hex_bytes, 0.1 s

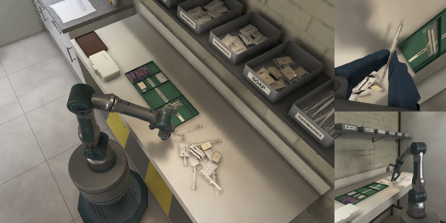R 10 1352 825, 11 94 31, 28 -33 90, 3. Base. Camera 1422, 0 81 58, 100 0 0

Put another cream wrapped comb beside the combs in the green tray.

7FC92F8867F289A681FFF800800800
